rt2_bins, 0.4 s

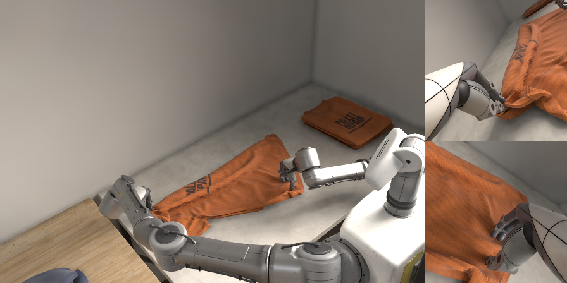R 598 -181 17, 2 0 -100, 94 -33 2, 37, tips 14 22 134, 25 75 135, 7 77 135, -11 73 132. L 817 335 55, 14 -22 -97, -52 81 -26, 0, tips 17 -43 135, 26 -55 136, 7 -51 135, -11 -51 131. Base. Camera -292 746 1195, 67 -44 -60, -60 -80 -8

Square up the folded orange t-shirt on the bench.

0 128 128 128 128 128 128 192 128 131 128 128 124 128 128 124 128 128 122 128 128 128 128 128 128 128 255 128 128 128 128 128 128 128 128 128 128 128 128 128 128 128
